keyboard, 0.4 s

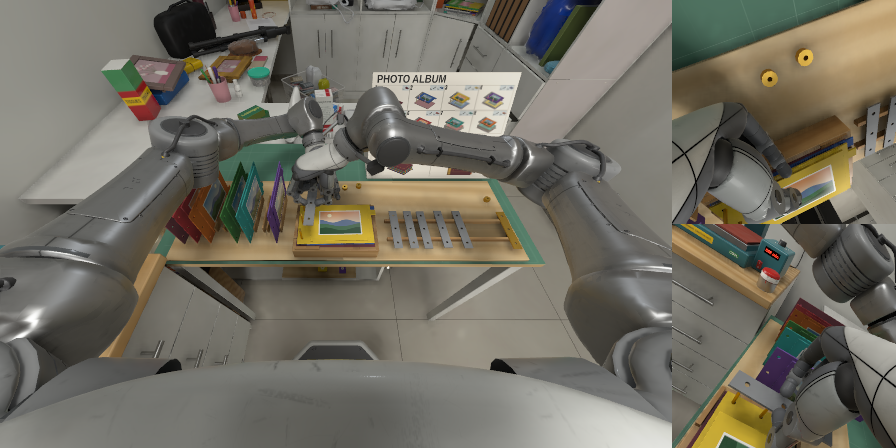R -58 399 334, -12 99 -11, -99 -12 1, 6, tips 17 35 122, 18 66 124, 7 48 69, -11 46 61. L 2 454 422, 32 3 -95, -3 -100 -4, 5, tips 16 -35 134, 17 -66 135, 7 -47 80, -11 -44 71. Base. Head 0 55. Camera 540, 0 82 57, 100 0 0

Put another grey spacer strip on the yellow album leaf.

R> a23 f14 s1 i1 x6 thumb 0 -1 0 middle 0 0 1 ring 0 -1 1
